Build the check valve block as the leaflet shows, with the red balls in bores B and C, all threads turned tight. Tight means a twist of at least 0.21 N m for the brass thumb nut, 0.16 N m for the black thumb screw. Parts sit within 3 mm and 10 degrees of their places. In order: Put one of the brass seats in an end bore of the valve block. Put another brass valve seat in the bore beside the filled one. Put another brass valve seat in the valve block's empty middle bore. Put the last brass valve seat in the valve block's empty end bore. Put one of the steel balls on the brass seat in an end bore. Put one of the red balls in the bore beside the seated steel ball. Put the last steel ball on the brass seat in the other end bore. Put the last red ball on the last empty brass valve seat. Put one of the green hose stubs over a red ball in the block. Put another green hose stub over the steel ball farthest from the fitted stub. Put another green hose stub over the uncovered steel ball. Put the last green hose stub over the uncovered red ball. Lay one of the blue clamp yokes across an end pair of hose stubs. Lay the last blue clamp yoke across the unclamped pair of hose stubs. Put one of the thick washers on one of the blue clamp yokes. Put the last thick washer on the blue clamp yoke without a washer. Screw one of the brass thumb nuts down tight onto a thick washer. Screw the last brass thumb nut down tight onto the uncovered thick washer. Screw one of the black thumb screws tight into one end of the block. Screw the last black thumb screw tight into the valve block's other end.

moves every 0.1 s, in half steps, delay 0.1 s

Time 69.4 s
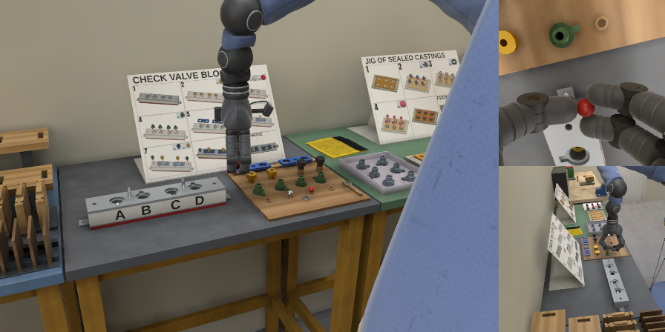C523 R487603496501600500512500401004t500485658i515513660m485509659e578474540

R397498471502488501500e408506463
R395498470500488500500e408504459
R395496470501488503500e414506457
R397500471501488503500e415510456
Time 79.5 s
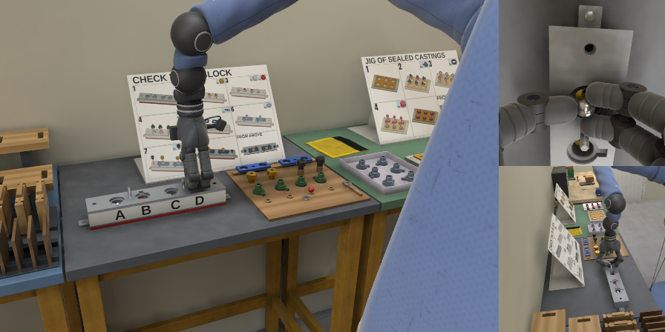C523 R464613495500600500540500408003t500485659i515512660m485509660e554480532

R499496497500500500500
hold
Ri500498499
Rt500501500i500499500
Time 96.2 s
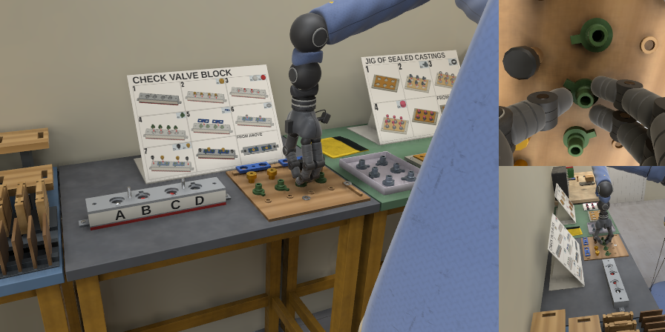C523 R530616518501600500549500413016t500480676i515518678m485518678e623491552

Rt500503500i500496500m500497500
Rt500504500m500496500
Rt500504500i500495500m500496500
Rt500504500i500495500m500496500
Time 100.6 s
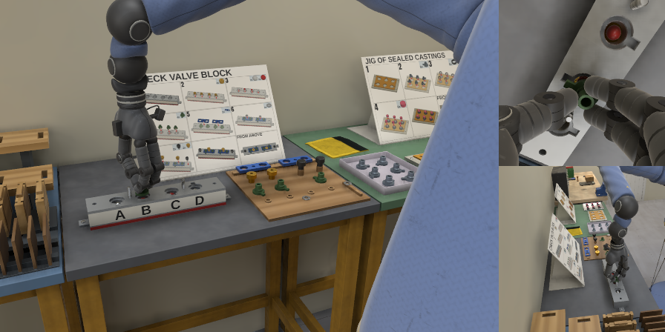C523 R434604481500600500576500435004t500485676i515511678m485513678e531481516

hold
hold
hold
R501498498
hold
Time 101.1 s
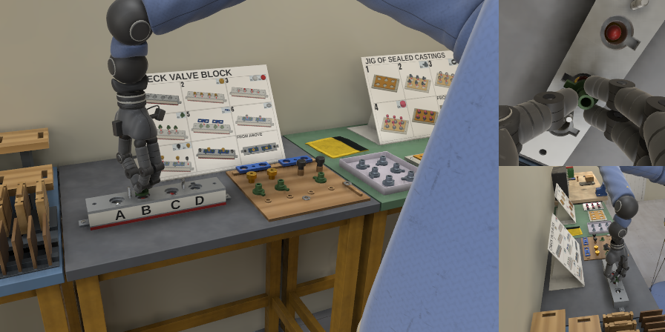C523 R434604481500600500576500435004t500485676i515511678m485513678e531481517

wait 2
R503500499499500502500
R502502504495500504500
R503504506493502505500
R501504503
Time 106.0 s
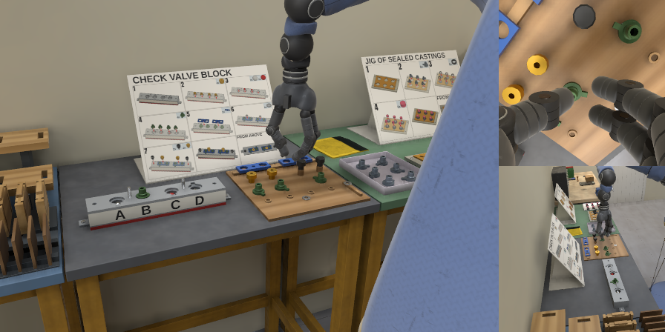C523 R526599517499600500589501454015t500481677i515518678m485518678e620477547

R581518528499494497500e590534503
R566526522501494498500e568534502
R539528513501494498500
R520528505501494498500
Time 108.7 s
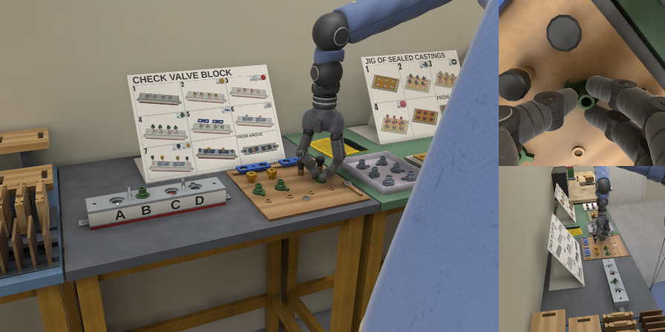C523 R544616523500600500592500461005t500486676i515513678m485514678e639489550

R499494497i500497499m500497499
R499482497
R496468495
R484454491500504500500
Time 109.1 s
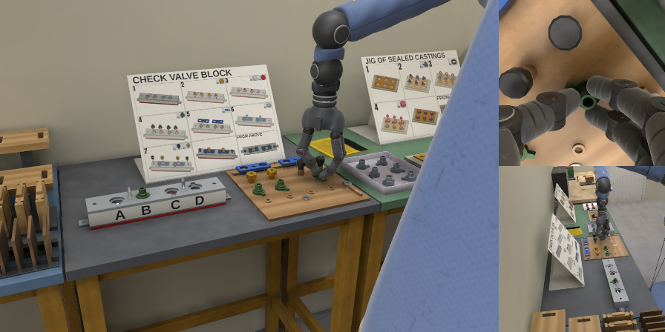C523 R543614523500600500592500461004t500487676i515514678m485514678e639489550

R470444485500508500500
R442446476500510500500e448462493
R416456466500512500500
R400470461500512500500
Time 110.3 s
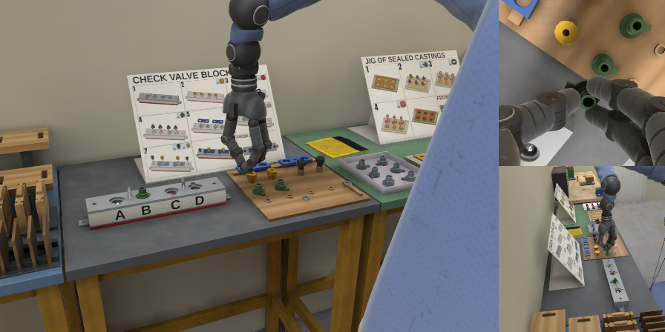C523 R491601504501600500582499442004t500487676i515514678m485514678e586475543

R398498460501510503500e406510471
R408502463501510503500e415514472
R424504468501510503500e429516475
R442506476499510502500e446516481
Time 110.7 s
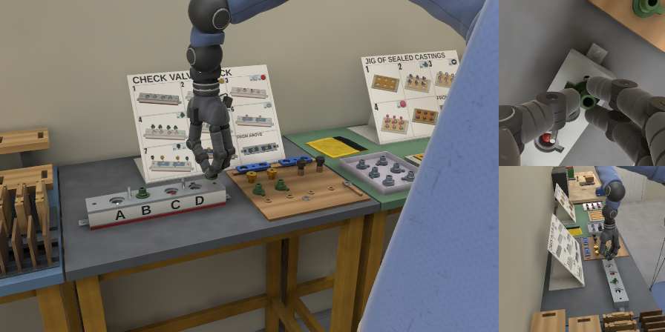C523 R471602497501600500577500436004t500487676i515514678m485514678e566476536

R460510482499508502500
R478508490502506501500
R493504496
hold
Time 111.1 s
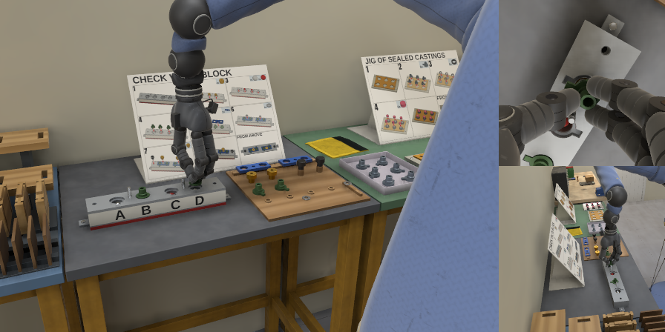C523 R463604494501600501573500432004t500487676i515514678m485514678e556478532

R502500497499500502500
Rt500503499i500496498
hold
hold
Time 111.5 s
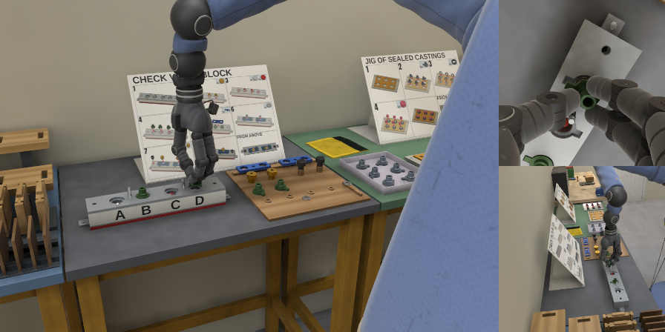C523 R463604494500600500573500432004t500487676i515513678m485514678e557479533

R497500501498500496500
R496504502496502491500
R496506502
R497506498498500496500
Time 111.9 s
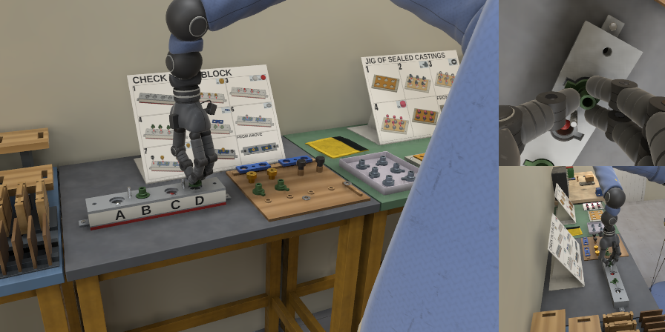C523 R463605495504600498573496432004t500487676i515513678m485514678e555479532

R502506497499500497500
R502508497
R499510497
R499506497
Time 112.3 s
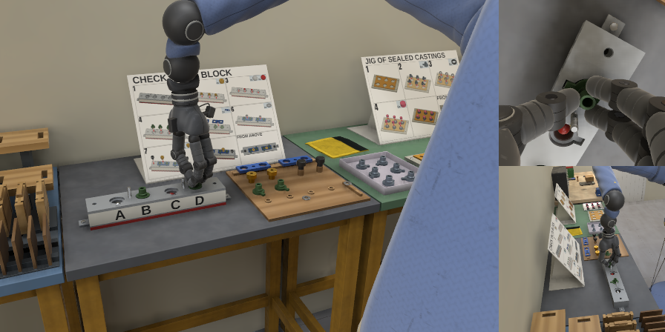C523 R463608495505600498573494432004t500487676i515513677m485514678e553481532

hold
R501498498
hold
hold
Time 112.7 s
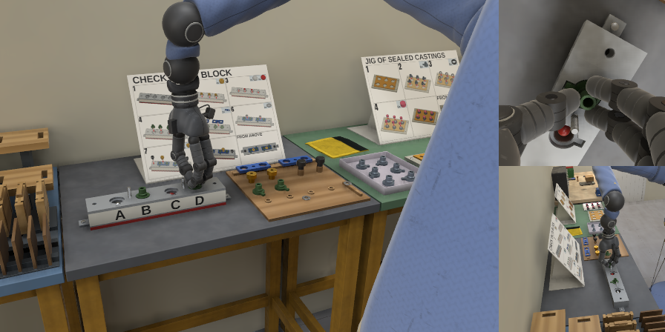C523 R463608495505600498573495432004t500487676i515513677m485514678e553481532

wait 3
Rt500502499i500498499
Rt500501500i500499500m500499500
Rt500499500i500501500m500501500
Rt500497500i500503500m500503500
Rt500496500i500504500m500504500
hold
R500498496
Rt500498500i500499500m500499500
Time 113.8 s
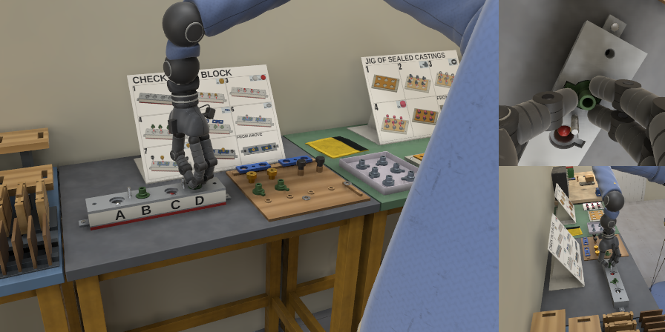C523 R463608495505600498573495432010t500484676i515517678m485517678e553481532

Rm500499500
hold
hold
hold
R499482497
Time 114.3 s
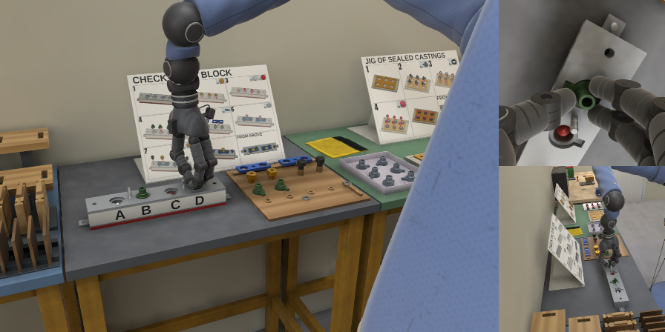C523 R463608495505600498573495432011t500483676i515516678m485517678e553481532

R505466499501502503500t500498501i500501500m500501500
R529466505501508503500
R558478512501516503500t500498500i500502500
R582488522501520503500m500501500
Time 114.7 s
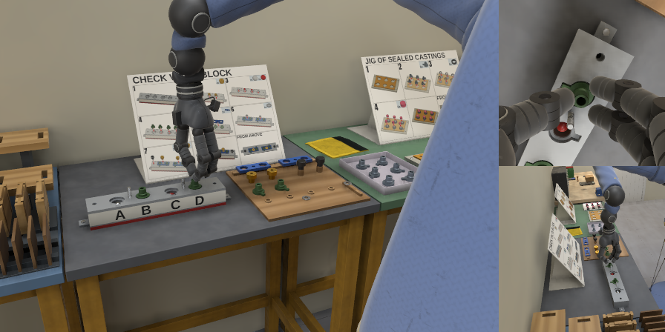C523 R467603496504600498570496429013t500481677i515517678m485518678e557479533

R596494525502520501500t500499500e593500539
R605498526502518501500e598502538
R602502524502518501500e599508536
R589508521502520501500e587514529
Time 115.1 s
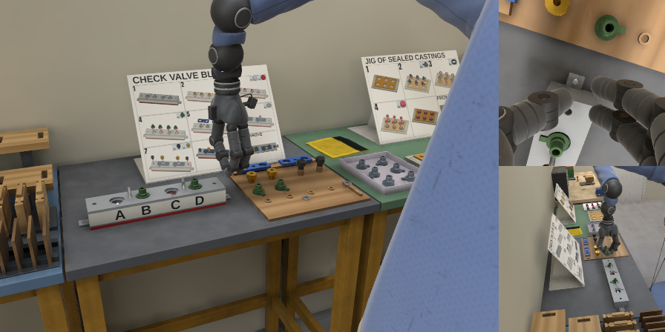C523 R487602502501600499559498419015t500480677i515518678m485518678e577479541

R571514517502520501500
R547518511500520500500
R528520504501518498500
R512514500501512498500
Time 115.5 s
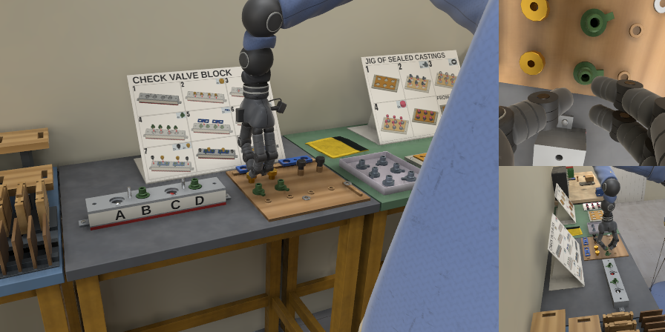C523 R501606505499600499547500411016t500480677i515518678m485518678e592482547

R504504498
hold
hold
hold
R501522498
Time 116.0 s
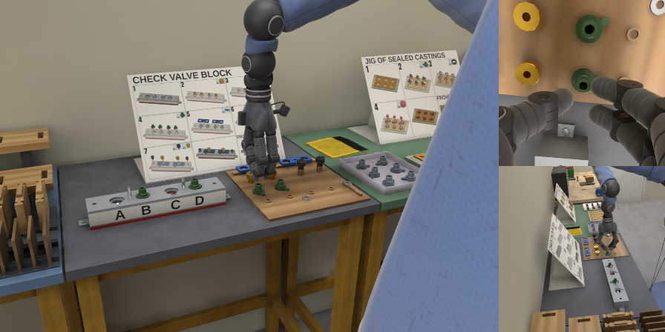C523 R502607505500600500543500410016t500480677i515518678m485518678e593483547

R502544501
R503544502502498501500
R502528501502498501500t500504500i500497500m500496500e497516505
R501512498t500505500i500496500m500495500
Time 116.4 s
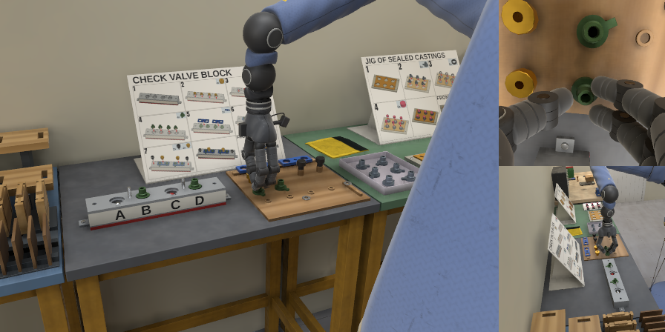C523 R502615506500600500544500410015t500480677i515518678m485518678e592488549

Rt500505500i500496500m500495500
Rt500505500i500496500m500495500
Rt500505500i500496500m500495500
Rt500501500i500501500m500499500
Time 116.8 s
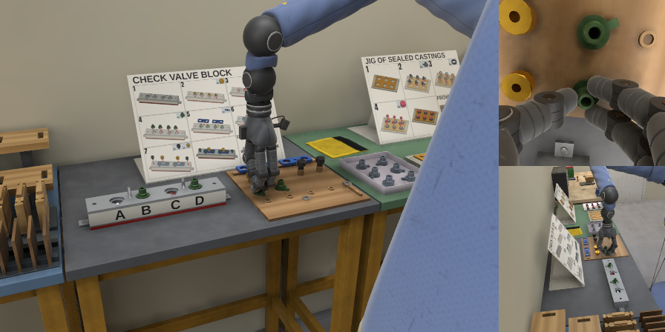C523 R502616506500600500544500410006t500485677i515514678m485513679e591488549

Rt500503498i500499499m500498498
Rt500505497i500497498m500496498
Rt500504498i500497499m500497498
R500496496m500497499
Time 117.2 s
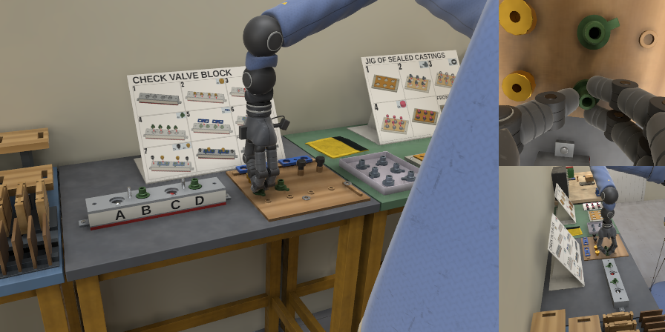C523 R502616506500600500544500410004t500487676i515514678m485513678e591488549

R500484496m500497499
R499468497
R498448496500502500500
R492434493500504500500t500504499
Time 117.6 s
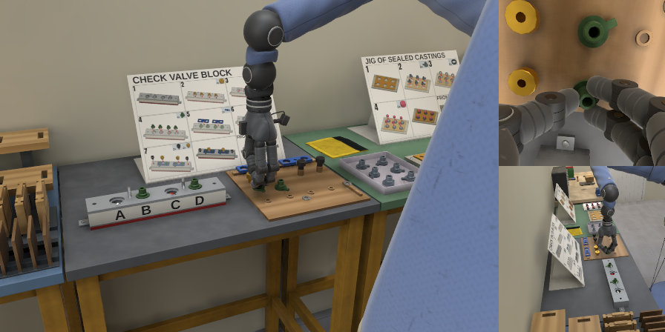C523 R502612506500600500544500410004t500487676i515514678m485513678e592486548

R479418488501504498500e496456484
R463408481501504498500i500497499m500496499e480446475
R442414473501504498500t500504498i500496499e458444469
R426434469500504500500e439430454
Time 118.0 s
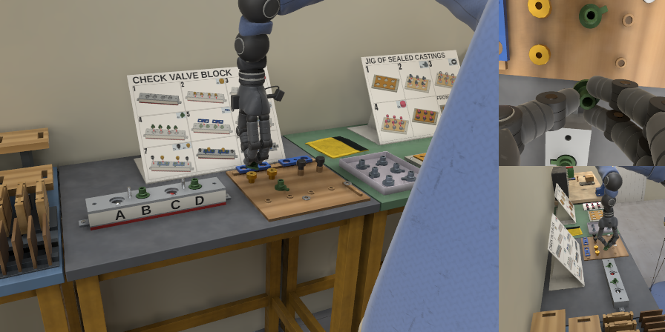C523 R495593503500600501541501409004t500487677i515514678m485512678e589474543

R412456464500504500500e421444452
R405472461500506500500e411474458
R401486459e408498463
R402494462500504500500e410506464
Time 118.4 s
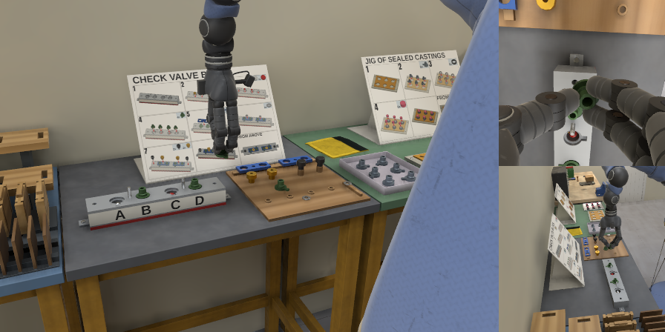C523 R477587497500600500538500408003t500487676i515513678m485512678e575466535

R403498460500504500500e409508462
R404498459501504503500
R400498457501504503500
R402498458501506503500
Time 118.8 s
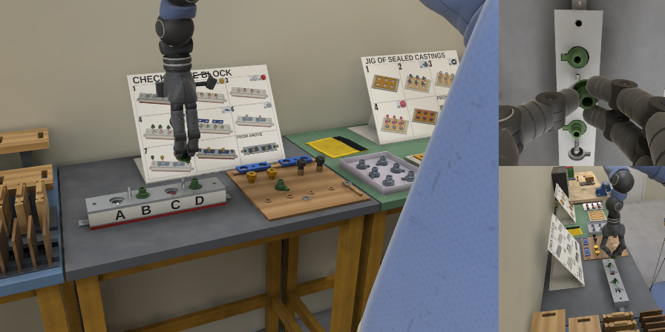C523 R454587488501600500535500406003t500487676i515513678m485512678e550467523

R401502459e412516448
R401508459502504501500e413518443
R406524460502504501500e414530446
R414538465501504503500e420542454
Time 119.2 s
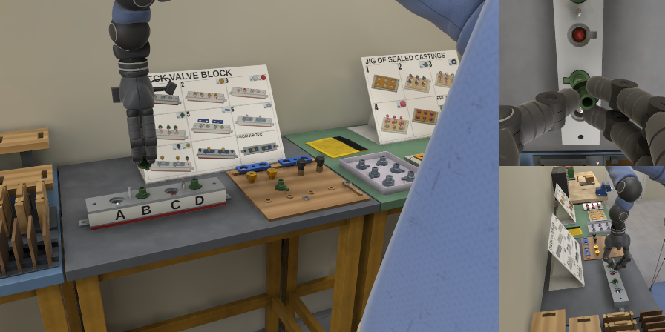C523 R435588481501600500532500405003t500487676i515513678m485512678e536469514

R434552474501504503500e437546466
R455558481501504503500
R476554489501504503500
R491544495501504503500
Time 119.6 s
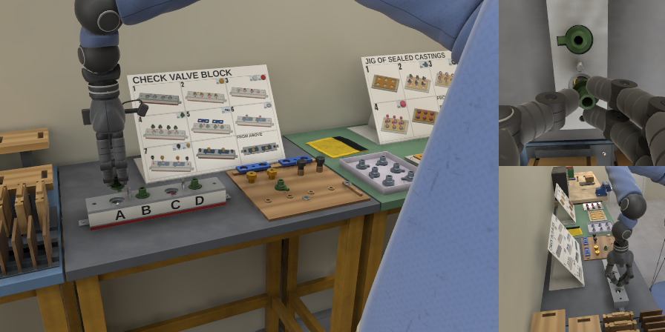C523 R422600476501600500529500404003t500487676i515513678m485512678e522478506

R499526497
R502512497
hold
hold
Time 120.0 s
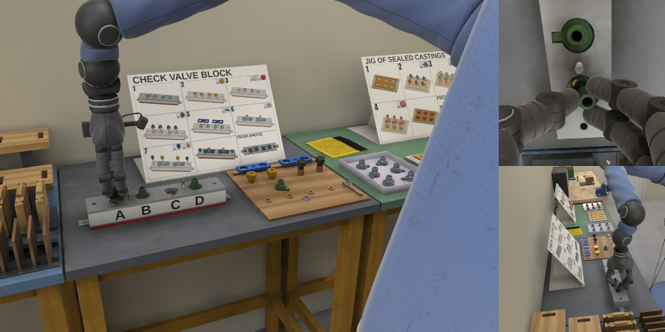C523 R422605476500600500528500404003t500487676i515513678m485512678e520482507

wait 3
R501498498
hold
R501498498
hold
hold
R500498500498504499500
R500500504495506497500
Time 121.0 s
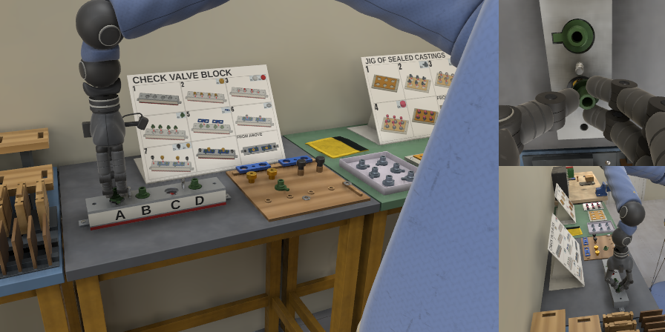C523 R422605476500600500528500404003t500487676i515513678m485512678e520483507

R498502508493508496500
R499502506493508496500
R500504500495506497500
R499506497
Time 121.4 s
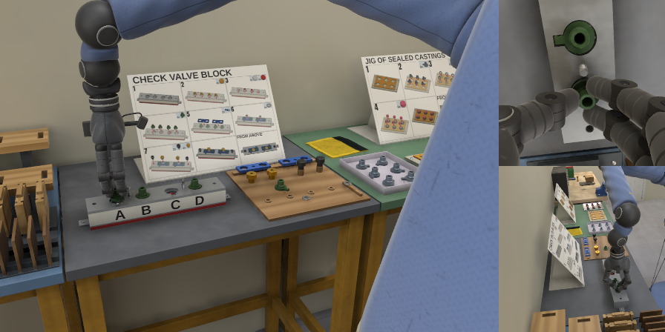C523 R422606477502600496523495403003t500487676i515513678m485512678e520485508

R499508497
R499508497
R501506498
hold
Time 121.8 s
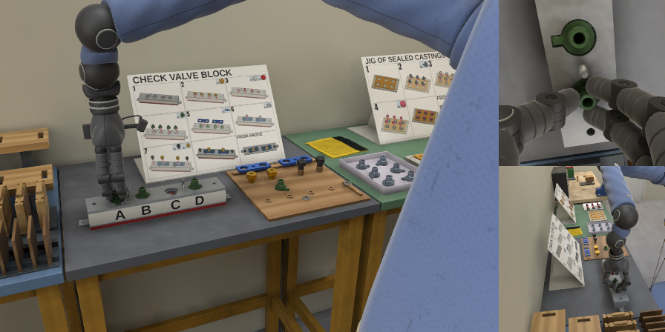C523 R421608477503600494522494403003t500487676i515513678m485512678e520487508

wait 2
Ri500497499
Rt500501499i500499499m500499499
Rt500497500i500502500m500503500
Rt500494501i500504500m500505500
Rt500494501i500504500m500505500
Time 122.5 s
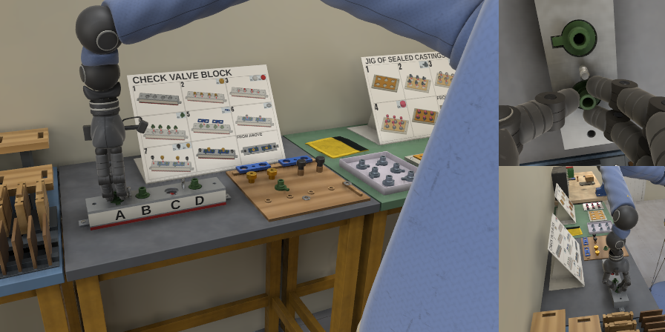C523 R422608477503600494522494403004t500486676i515514678m485513678e520487509

R500498496i500504500m500504500
Ri500502500
hold
Ri500499500m500499500
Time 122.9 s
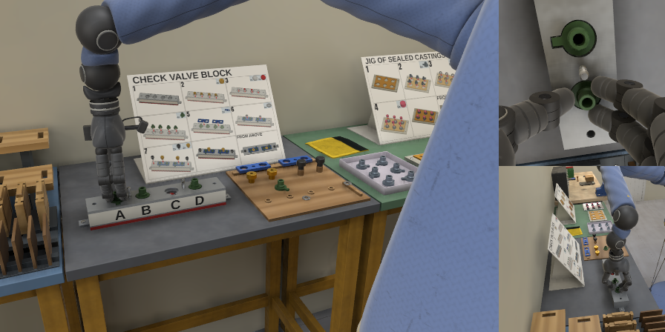C523 R422608477503600495522494403014t500481676i515518678m485517678e520487509

Rm500499500
Rt500498500
R499496497
R499482497
R505466499502500501500i500501500m500501500
R523454504503498502500
R546456512503496502500
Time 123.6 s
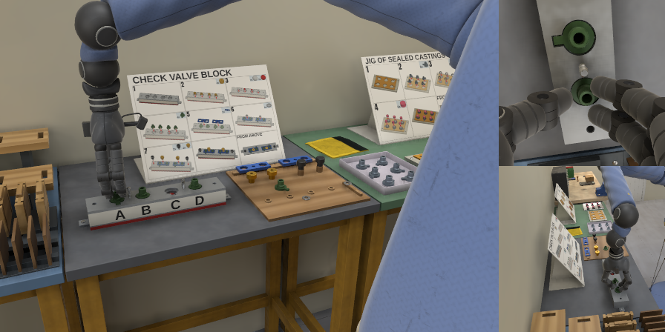C523 R422605477503600495522495403015t500480676i515517678m485517678e521485509

R571466525502494501500e556470539
R589480530503494499500e569474549
R596490534503496499500e576480553
R597494532502496501500e578486554
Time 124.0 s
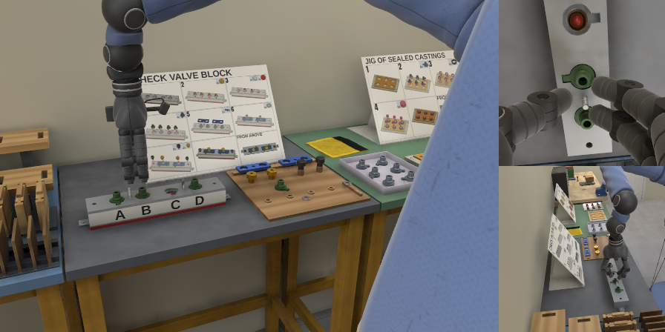C523 R436598482501600498525497403016t500480676i515518678m485518678e533478517

R597496532503494499500e579492552
R597496532503494499500e579492547
R597498532501496498500e581492544
R598496533501496498500e585494542
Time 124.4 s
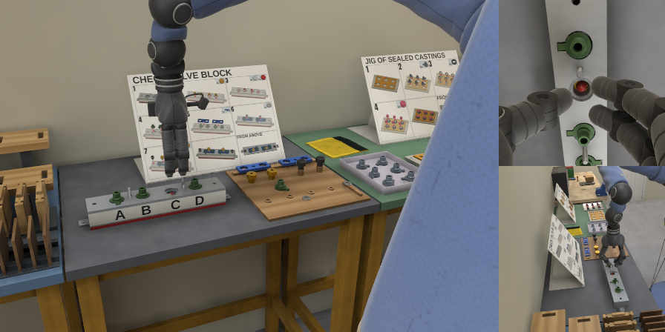C523 R456598490500600500529500404016t500480676i515518678m485518678e551474528

R598498533501494498500e587498541
R597496535501494498500e589498537
R596496534e590500536
R597498532499496497500e592502532
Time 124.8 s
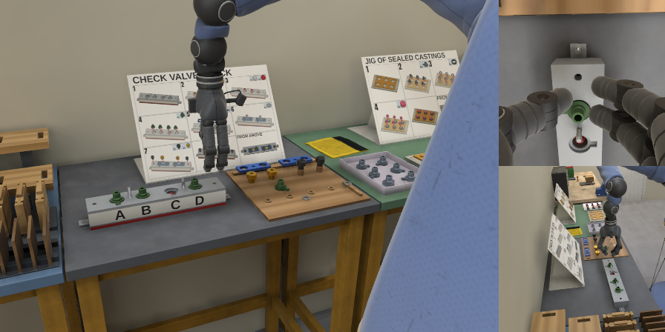C523 R477598498500600500533500405016t500480676i515518678m485518678e571473537

R598500533499494497500e595504531
R597500532501494498500e597506528
R595506531501494498500e596512525
R592514532e593520523
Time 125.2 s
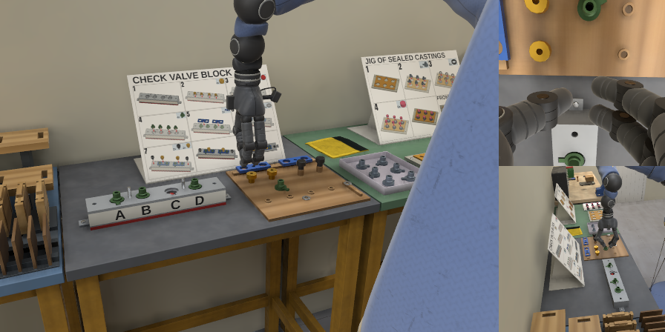C523 R498598505500600500536500407016t500480676i515518678m485518678e591473543

R577522526499496497500e576524520
R560530520499494497500e555526517
R535532511501494498500e530524512
R515526502
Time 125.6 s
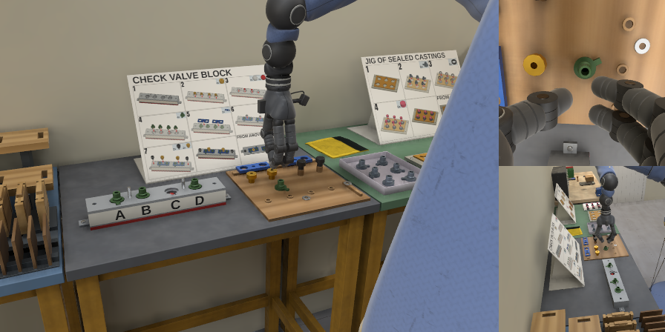C523 R516604512500600500540500408016t500480676i515518678m485518678e609478547

R504514498501498498500
R501502498
hold
hold
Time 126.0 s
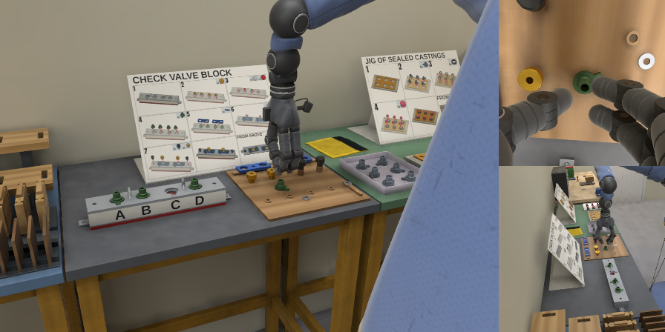C523 R517607512501600500541500409016t500480676i515518678m485518678e609479548

hold
hold
R498498496
hold
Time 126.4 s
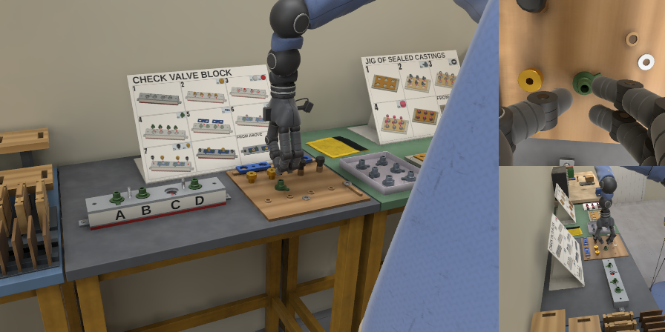C523 R517607512501600500541500409016t500480676i515518678m485518678e609479548

hold
R500496496
hold
R499496497
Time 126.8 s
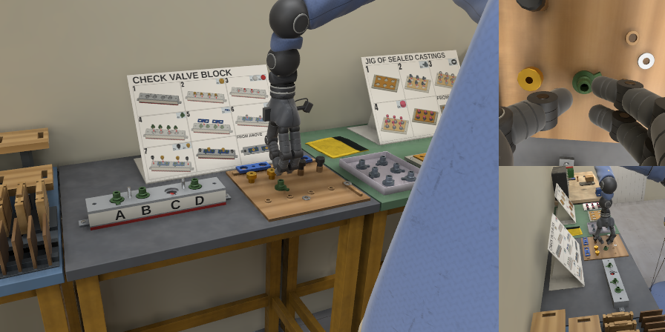C523 R517607512501600500541500409016t500480676i515518678m485518678e608479548

R499506497
R499520497
R499530497
R501534498499498502500
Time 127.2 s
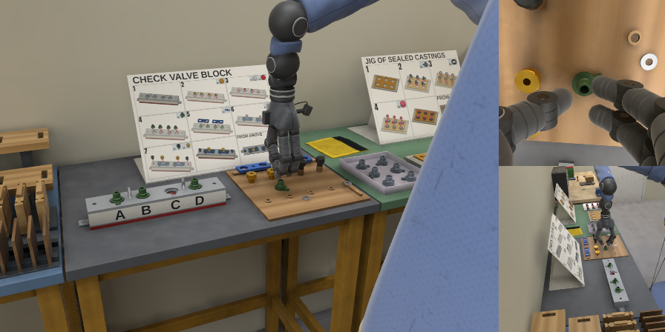C523 R516611512501600500541500409016t500480676i515518678m485518678e607481549

R501530498
R501520498
R499510497t500505500i500496500m500495500
hold
